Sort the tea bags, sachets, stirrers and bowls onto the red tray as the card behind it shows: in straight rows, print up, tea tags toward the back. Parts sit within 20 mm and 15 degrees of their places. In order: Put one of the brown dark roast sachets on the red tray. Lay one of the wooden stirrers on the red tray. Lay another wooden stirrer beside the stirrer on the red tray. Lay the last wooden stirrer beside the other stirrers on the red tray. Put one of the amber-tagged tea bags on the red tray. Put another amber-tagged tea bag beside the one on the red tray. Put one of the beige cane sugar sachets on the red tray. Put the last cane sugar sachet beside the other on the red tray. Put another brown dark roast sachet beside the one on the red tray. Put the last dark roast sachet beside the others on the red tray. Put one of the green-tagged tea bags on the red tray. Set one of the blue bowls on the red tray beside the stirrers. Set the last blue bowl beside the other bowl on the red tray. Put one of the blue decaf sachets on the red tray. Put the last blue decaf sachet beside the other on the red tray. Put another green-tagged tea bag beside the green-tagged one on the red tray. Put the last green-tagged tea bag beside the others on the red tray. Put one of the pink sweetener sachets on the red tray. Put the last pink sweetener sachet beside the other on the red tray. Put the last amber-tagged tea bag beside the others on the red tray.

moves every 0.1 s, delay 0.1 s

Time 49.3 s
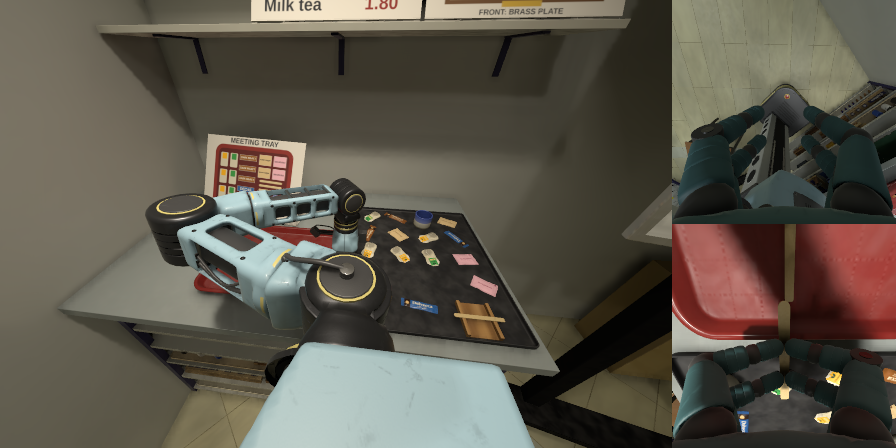C537 R498621363501600500510500599000t519492609i519509609m481509609r481492609e440556314 L440564164500600499437500578040t519528631i519472631m481472631r481528631e492527111 E417537

R451498499
R460498498
R471499498t500502499i500496497m500496497r500502499
R480499499
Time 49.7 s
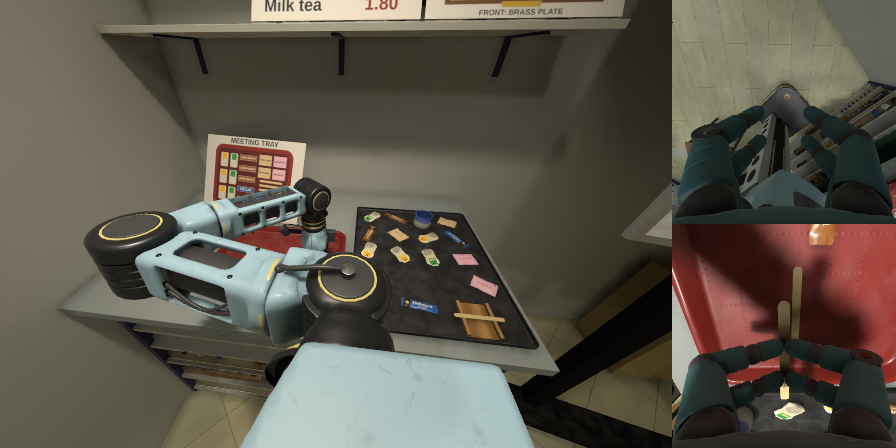C537 R483620362501600500510500599000t519492609i519509609m481509609r481492609e436555303 L440564164500600500437500578040t519528631i519472631m481472631r481528631e492527111 E417537

R489499500
hold
hold
R501500500
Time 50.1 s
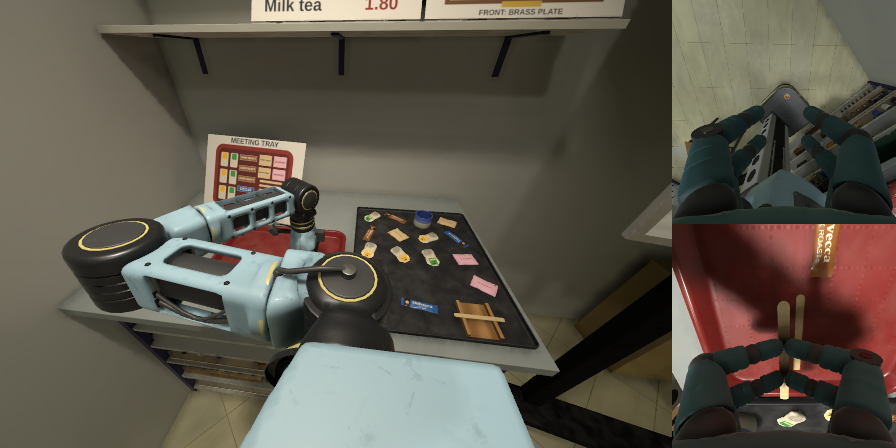C537 R480620362500600500510500599000t519492610i519508609m481508609r481492609e436555301 L440564164500600500437500578040t519528631i519472631m481472631r481528631e492527111 E417537

hold
hold
R501509500
R501518500
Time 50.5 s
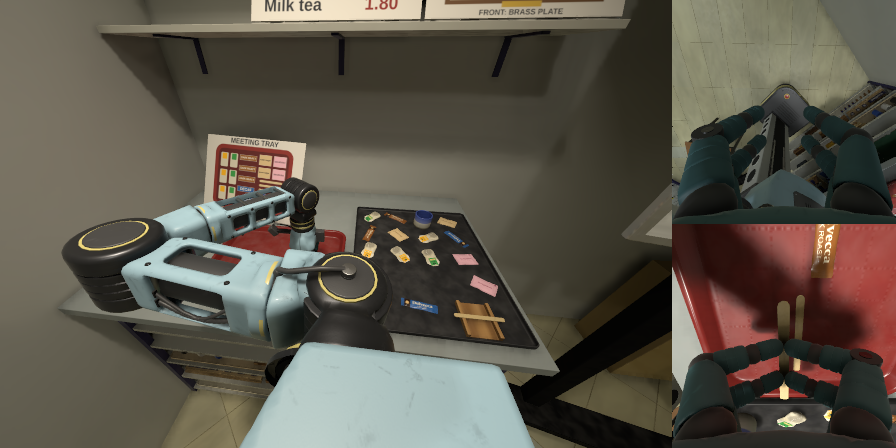C537 R480621362500600500510500599000t519492610i519508609m481508609r481492609e436555301 L440564164500600500437500578040t519528631i519472631m481472631r481528631e491527111 E417537

R501524500
R501524500
R501520500
R501515500
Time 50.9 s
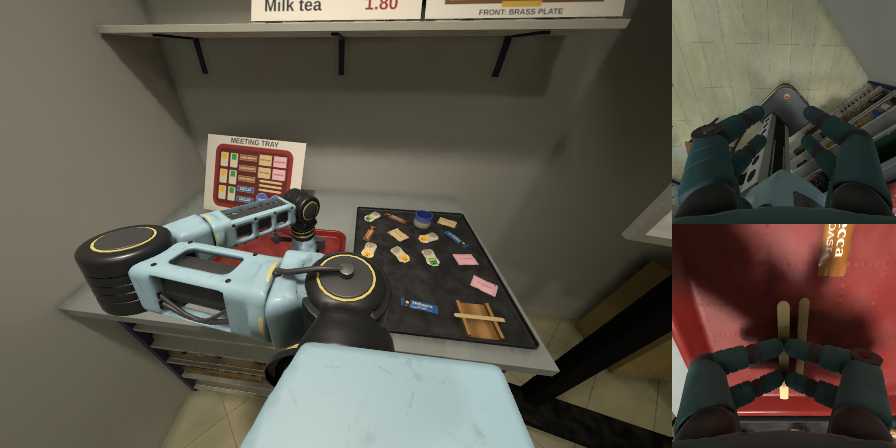C537 R480629362500600500510500599000t519492610i519508609m481508609r481492609e436558302 L440564164500600500437500578040t519528631i519472631m481472631r481528631e492527110 E417537

R501509500
R501505500i500498498m500498498
R501502500t500501499i500499499m500499499r500501499
Rt500499500i500501500m500501500r500499500
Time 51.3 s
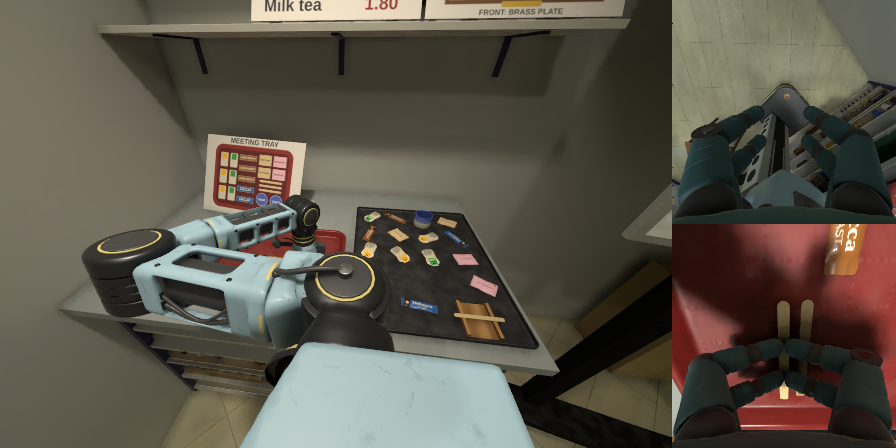C537 R480631362500600500510500599000t519492610i519508609m481508609r481492609e436560302 L440564164500600500437500578040t519528631i519472631m481472631r481528631e492527110 E417537

Rt500496500i500503500m500503500r500496500
Rt500494500i500506500m500506500r500494500
Rt500494500i500506500m500506500r500494500
hold
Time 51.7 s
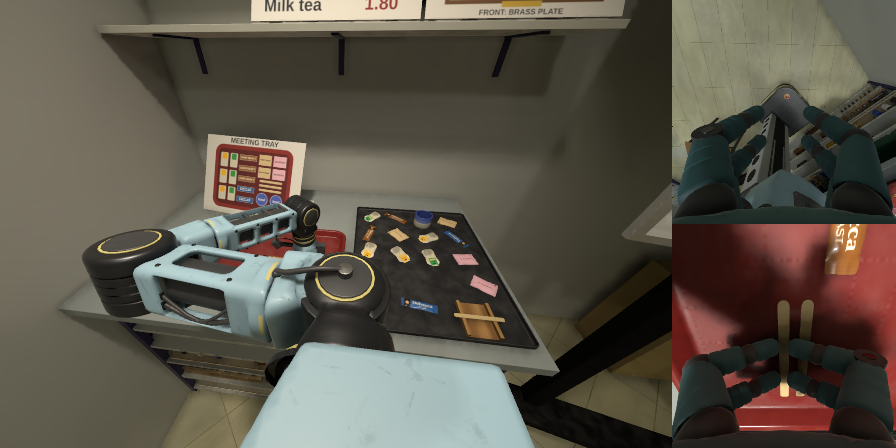C537 R480631362500600500510500599011t519486610i519514609m481513609r481486609e436560302 L440564164500600500437500578040t519528631i519472631m481472631r481528631e492527110 E417537

hold
hold
hold
R503488500t500498499i500502500m500502500r500498499
R508476500
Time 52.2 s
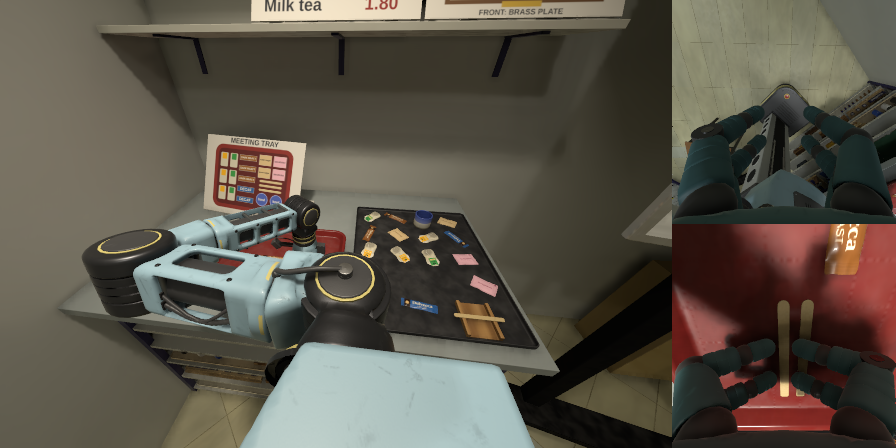C537 R480629362500600500510500599015t519484609i519516609m481515609r481484609e436559302 L440564164500600500437500578040t519528631i519472631m481472631r481528631e492527110 E417537

R527471501
R549475502t500499500r500499500
R566484502
R574493501e523505557
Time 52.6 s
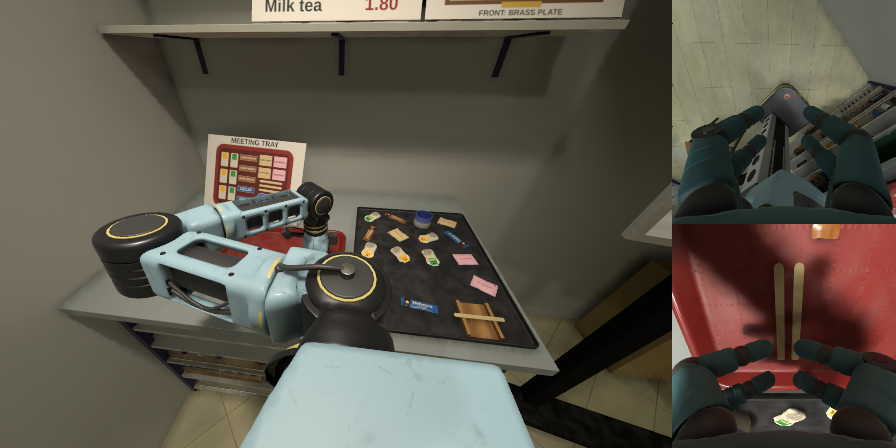C537 R493622363500600500510500599017t519483609i519517609m481517609r481483609e439556312 L440564164500600500437500578040t519528631i519472631m481472631r481528631e492527111 E417537

R577498496
R578500491
R578500484
R576500478
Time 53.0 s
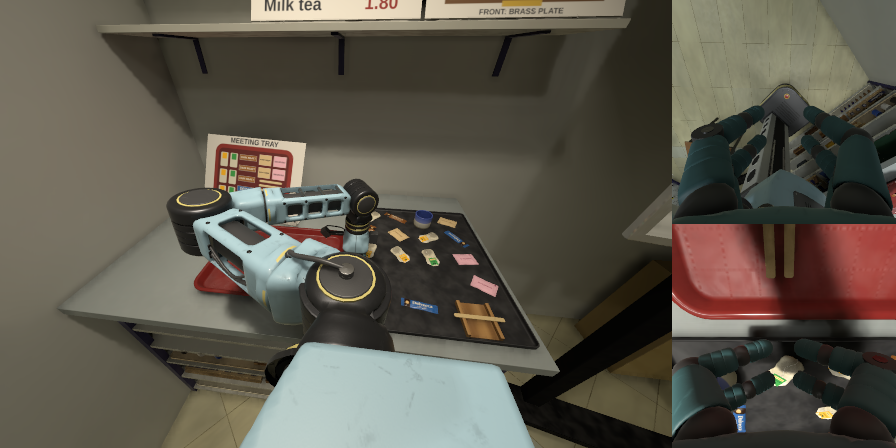C537 R523621360499600500510500599018t519483609i519517609m481517609r481483609e450558332 L440563164500600500437500578040t519528631i519472631m481472631r481528631e491527110 E417537

R574500471
R571500465e556506543
R568500460e561506538
R567500457e565506533
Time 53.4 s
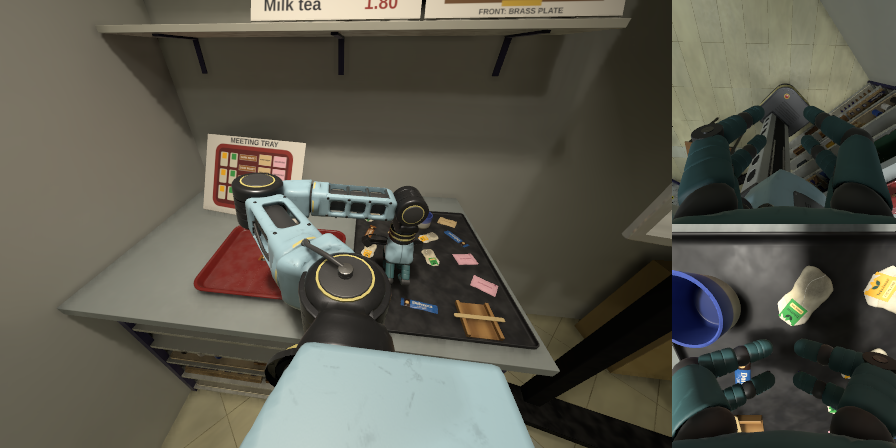C537 R547621348499600500510500599018t519483609i519517609m481517609r481483609e469559348 L440563164500600500437500578040t519528631i519472631m481472631r481528631e491527110 E417537

R566500456e570503528
R566500457e575502521
R565500459
R563500462
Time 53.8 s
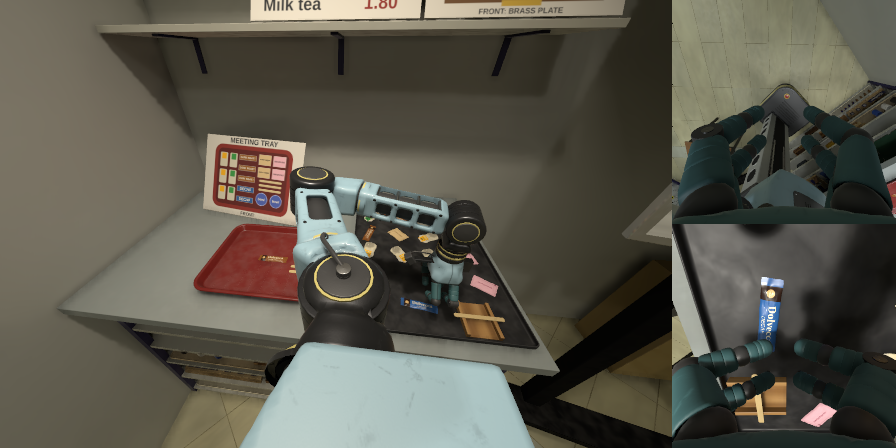C537 R569621334499600500510500599018t519483609i519517609m481517609r481483609e494560357 L440563164500600500437500578040t519528631i519472631m481472631r481528631e491527110 E417537

R556502467
R546505472
R531508481
R518510489
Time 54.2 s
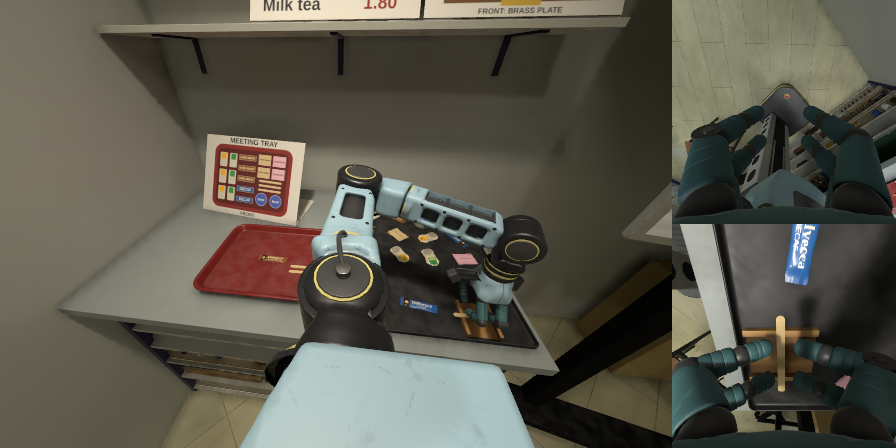C537 R583623326499600500510500599018t519483609i519517609m481517609r481483609e514559357 L440563164500600500437500578040t519528631i519472631m481472631r481528631e491527111 E417537

R508509496
R503505499
hold
hold
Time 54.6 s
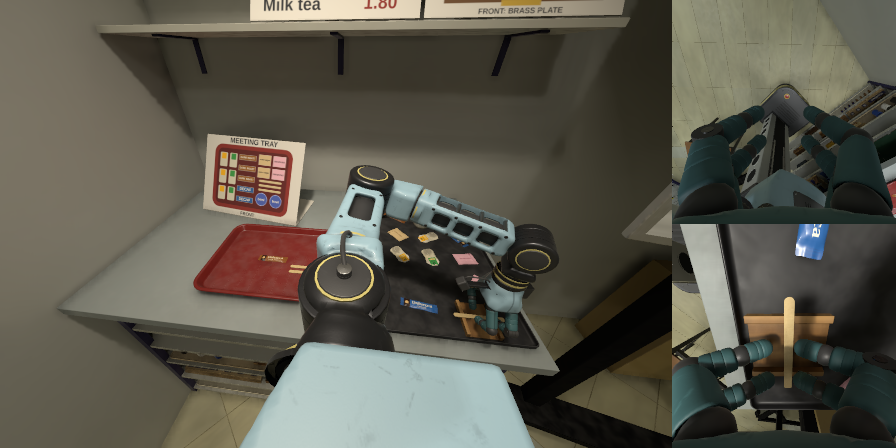C537 R585625325500600500510500599018t519483609i519517609m481517609r481483609e517560356 L440563164500600500437500578040t519528631i519472631m481472631r481528631e491527111 E417537

hold
R499501502
R498502504
R498506503
R498509502
R499510500
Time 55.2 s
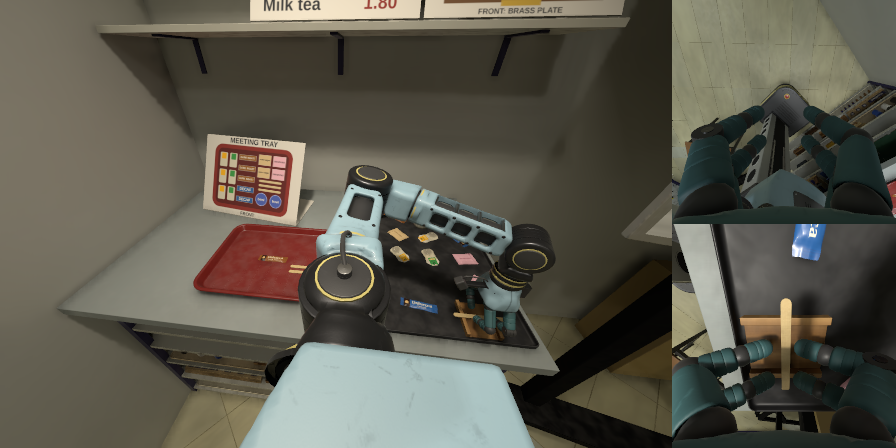C537 R585627326500600500510500599018t519483609i519517609m481517609r481483609e516560356 L440563164500600500437500578040t519528631i519472631m481472631r481528631e491527111 E417537

R500508500
hold
hold
hold
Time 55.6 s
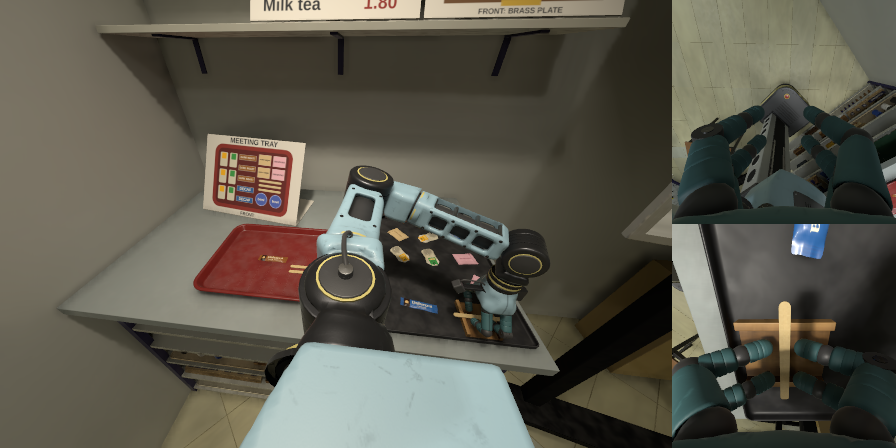C537 R585629326500600500510500599018t519483609i519517609m481517609r481483609e516560356 L440563164500600500437500578040t519528631i519472631m481472631r481528631e491527111 E417537

Rt500505500i500495500m500495500r500505500
hold
Rt500505500i500495500
Rt500505500i500495500m500495500r500505500
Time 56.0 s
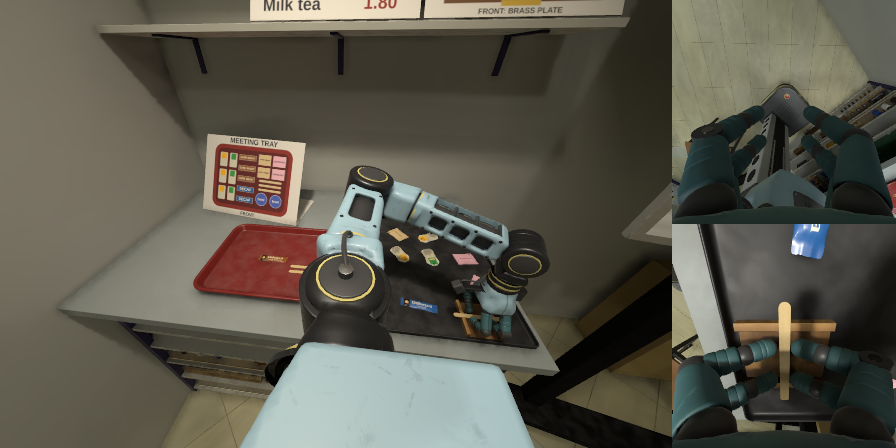C537 R585629326500600500510500599008t519488609i519512609m481512609r481488609e516560356 L440563164500600500437500578040t519528631i519472631m481472631r481528631e491527111 E417537

Rt500505500i500495500m500495500r500505500
Rt500505500i500495500r500505500
Rt500505500i500495500m500495500r500505500
Rt500504500i500501500m500495500r500505500
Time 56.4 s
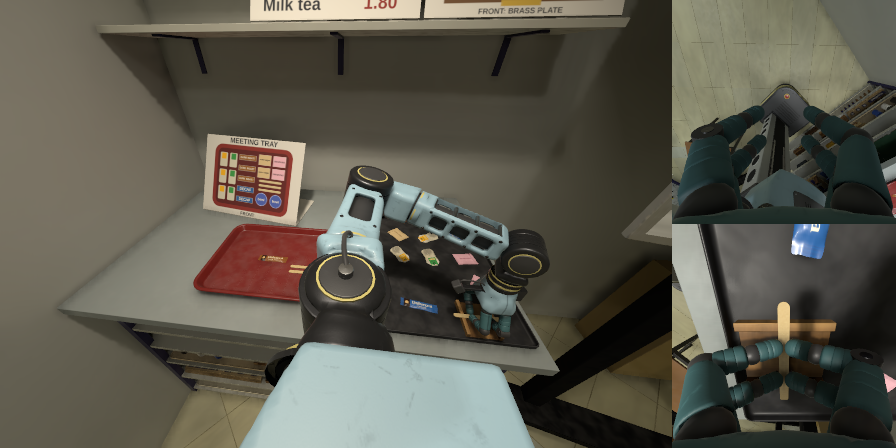C537 R585628326500600500510500599000t519492610i519509610m481508610r481492610e516560356 L440563164500600500437500578040t519528631i519472631m481472631r481528631e491527111 E417537

Rt500501498i500498498m500498498r500502498
Ri500496497m500497497r500503497
Rt500501497
R500497500
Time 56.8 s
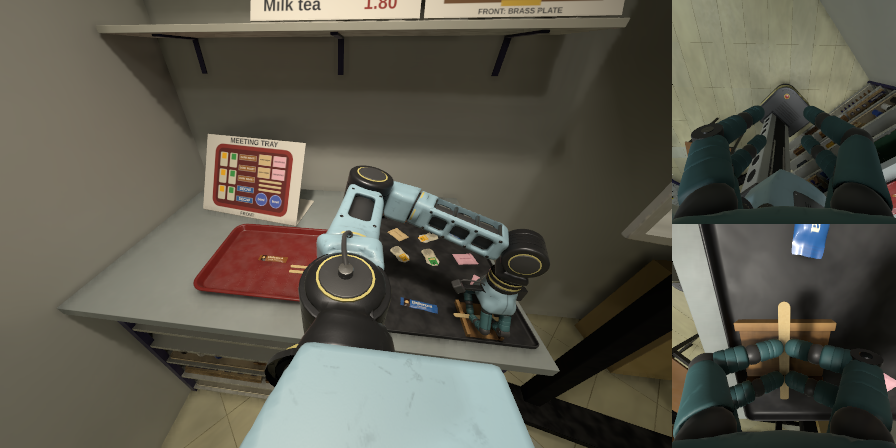C537 R585629326500600500510500599000t519492609i519508609m481508609r481492609e516560356 L440563164500600500437500578040t519528631i519472631m481472631r481528631e491527111 E417537

R500493500t500502499i500497498
R500487499
R500482499
R500477500
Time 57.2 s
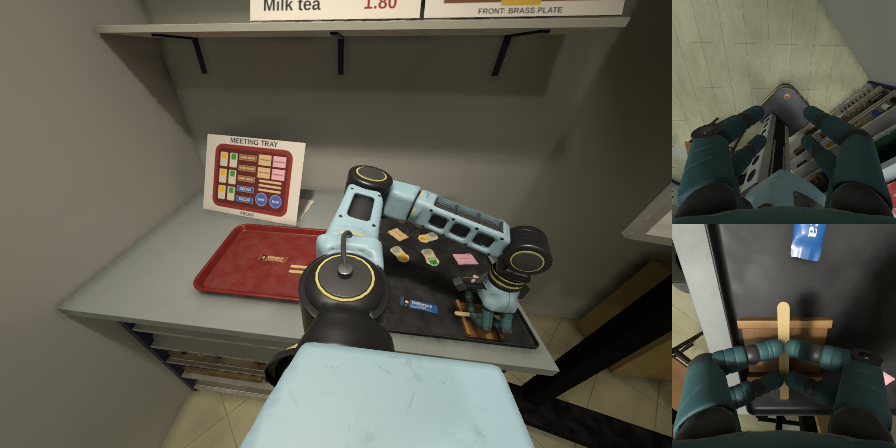C537 R585625326500600500510500599000t519492609i519508609m481508609r481492609e516560356 L440563164500600500437500578040t519528631i519472631m481472631r481528631e491527110 E417537

R500475500
R499481500
hold
hold
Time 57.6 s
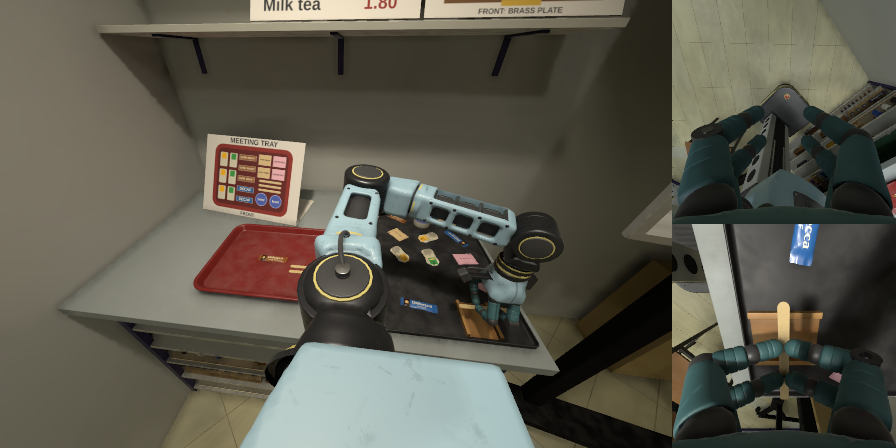C537 R585618326500600500510500599000t519492609i519508609m481508609r481492609e515559357 L440563164500600500437500578040t519528631i519472631m481472631r481528631e491527111 E417537

hold
hold
R489500505
R476500511
R458501519
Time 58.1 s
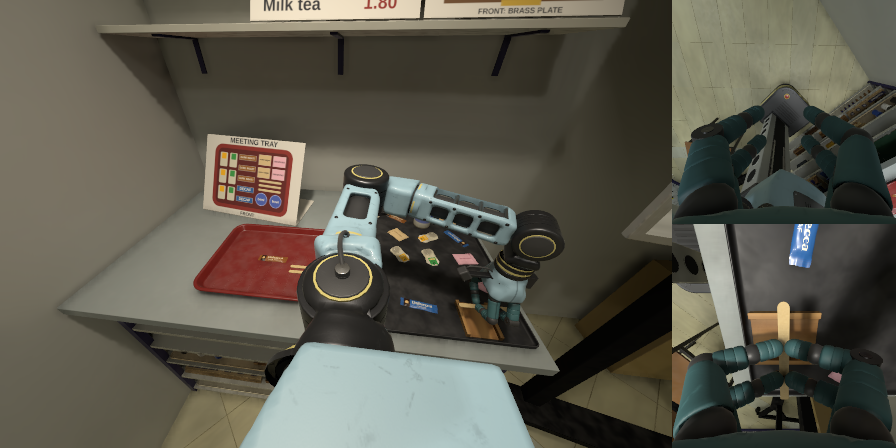C537 R581618327500600500510500599000t519492609i519508609m481508609r481492609e511559357 L440563164499600500437500578040t519528631i519472631m481472631r481528631e491527111 E417537

R444501525
R435501529
R431500530e420505486
R430500531
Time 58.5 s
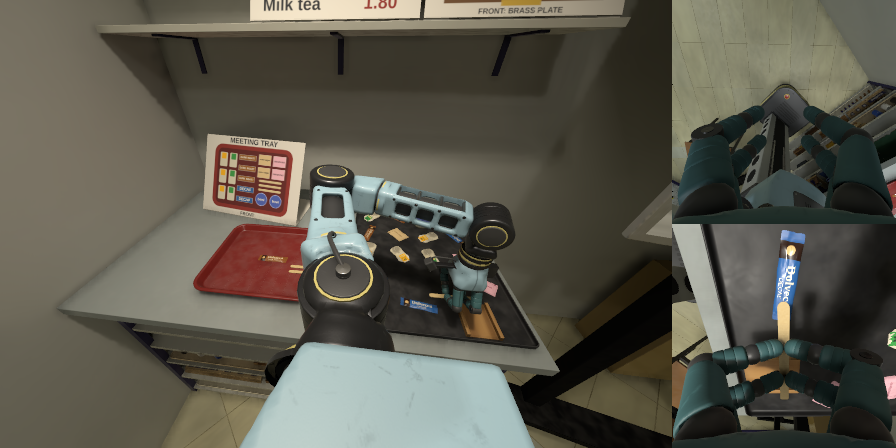C537 R564619335501600500510500599000t519492609i519508609m481508609r481492609e487560356 L440563164499600499437500578040t519528631i519472631m481472631r481528631e491527110 E417537

R430501530
R429501531
R429501531
R429501531e439498449
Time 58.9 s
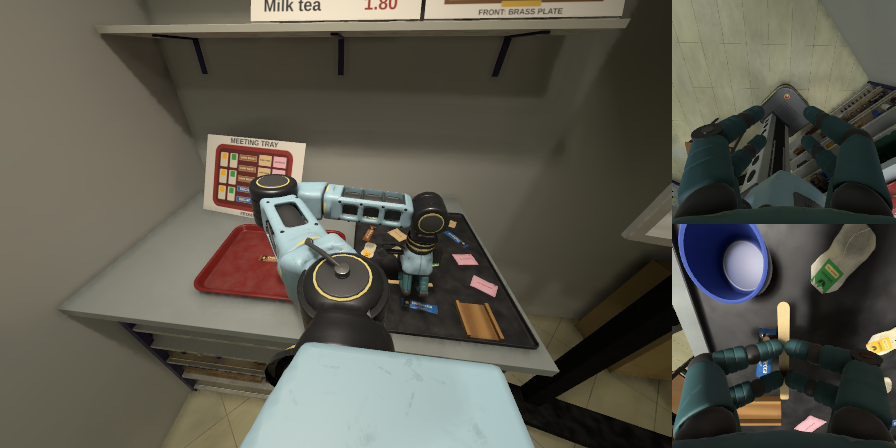C537 R537619347501600500510500599000t519492609i519508609m481508609r481492609e461560343 L440564164500600499437500578040t519528631i519472631m481472631r481528631e491527110 E417537

R430501531
R430501531
R430500532
R432500531
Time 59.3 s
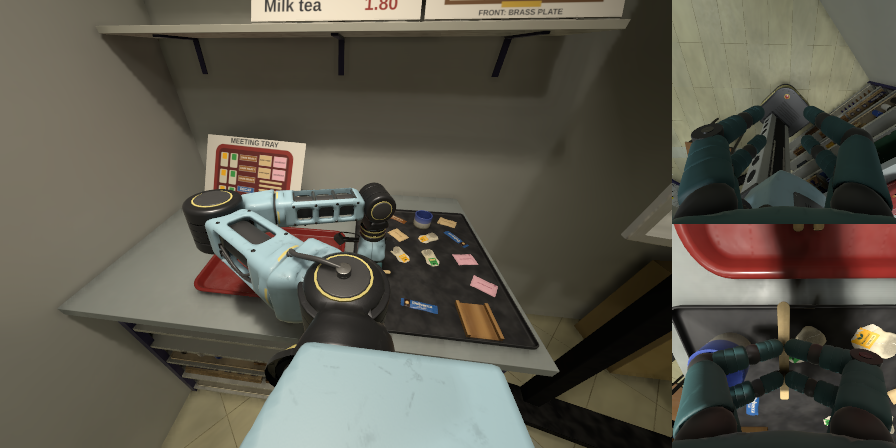C537 R513620358501600500511500599000t519492609i519508609m481508609r481492609e445560325 L440564164500600499437500578040t519528631i519472631m481472631r481528631e491527110 E417537

R435500529
R441501526
R448501523
R457500520e494502483
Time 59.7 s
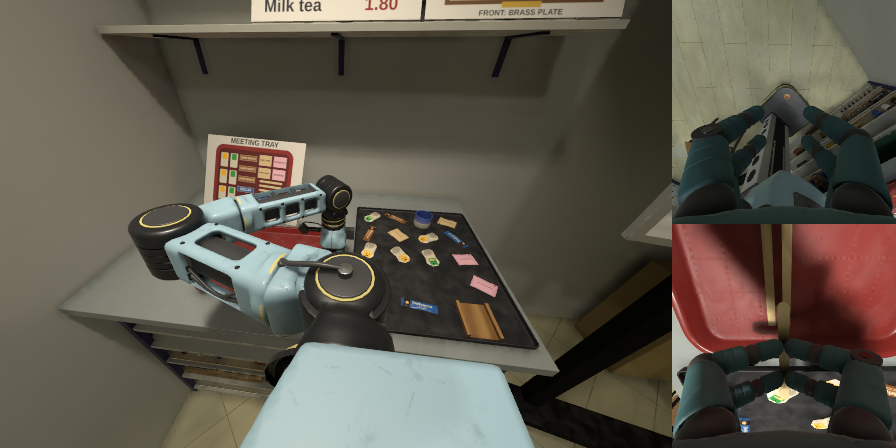C537 R494620366501600499511500599000t519492609i519508609m481508609r481492609e439558313 L440564164500600500437500578040t519528631i519472631m481472631r481528631e491527110 E417537

R466500516
R475500512
R483500508m500496497r500503497
R490500504
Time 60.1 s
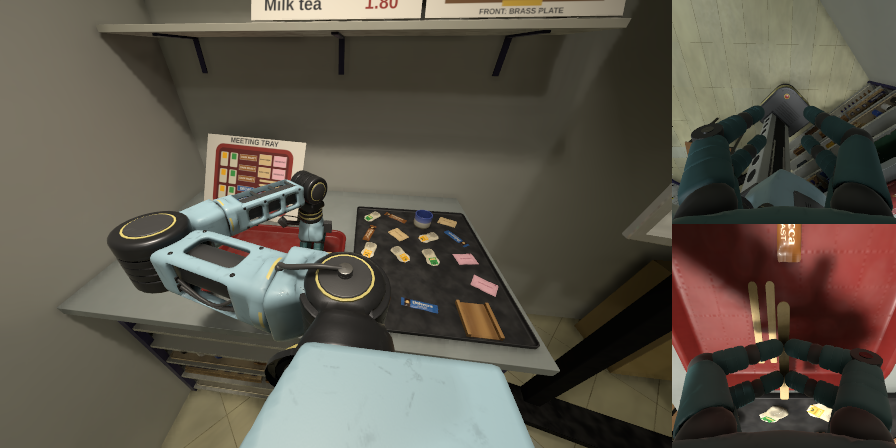C537 R483619371501600500511500599000t519492609i519508609m481508609r481492609e438558310 L440563164500600500437500578040t519528631i519472631m481472631r481528631e492527111 E417537

R496500502
hold
hold
hold
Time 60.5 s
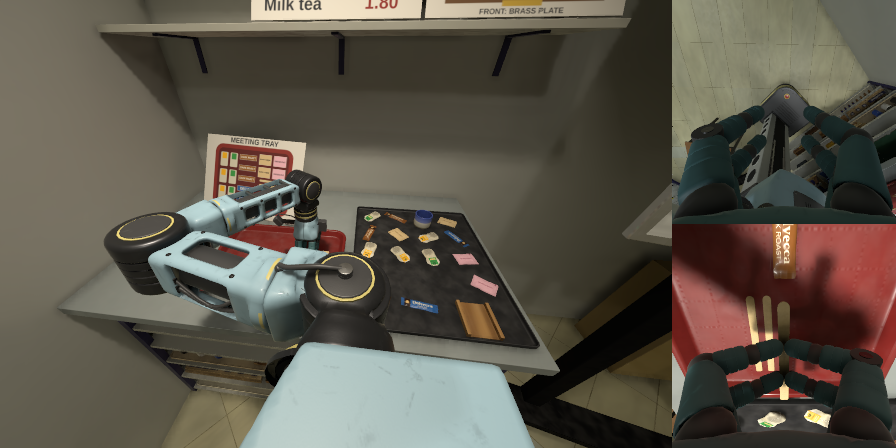C537 R481620372500600500510500599000t519492609i519508609m481508609r481492609e438558310 L440563164500600500437500578040t519528631i519472631m481472631r481528631e492527111 E417537

R501509500
R501517500
R501524500
R501524500
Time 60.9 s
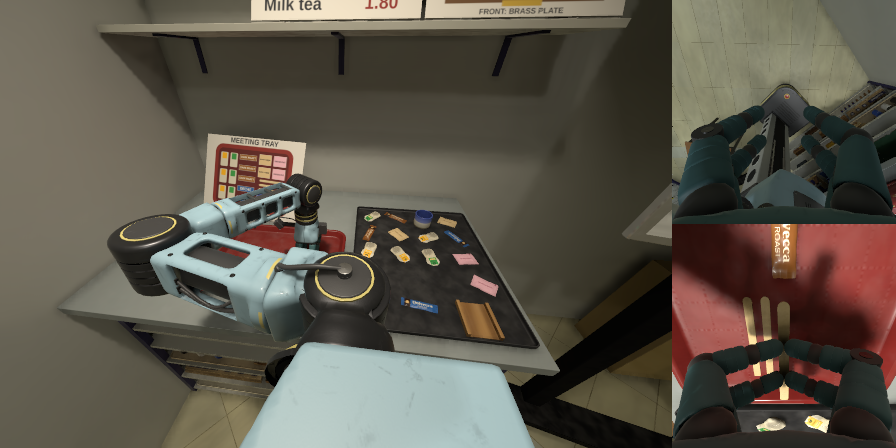C537 R481625372500600500510500599000t519492609i519508609m481508609r481492609e438560310 L440563164500600500437500578040t519528631i519472631m481472631r481528631e492527111 E417537

R501520500
R501515500
R501509499
R501505500t500501499i500498499m500497497r500502498
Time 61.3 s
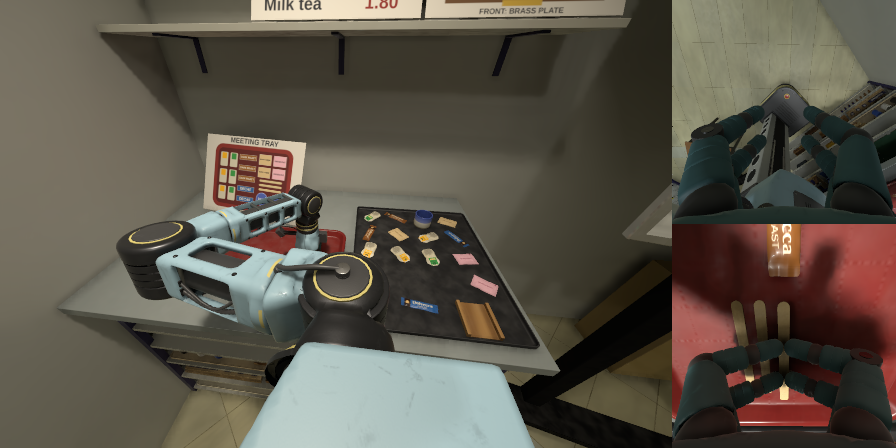C537 R481631372500600500510500599000t519492609i519508609m481508609r481492609e438563310 L440563164500600500437500578040t519528631i519472631m481472631r481528631e492527111 E417537

Rt500501500i500499500m500499500r500501500
Rt500499500i500501500m500501500r500499500
Rt500497500i500504500m500504500r500497500
Rt500494500i500506500m500506500r500494500
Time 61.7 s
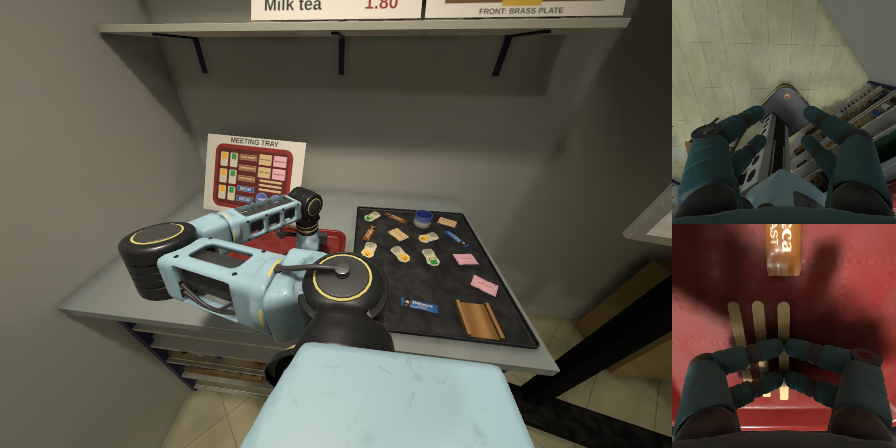C537 R481631372500600500510500599004t519490609i519510609m481510609r481490609e438563310 L440563164500600500437500578040t519528631i519472631m481472631r481528631e492527111 E417537

Rt500494500i500506500m500506500r500494500
hold
hold
hold
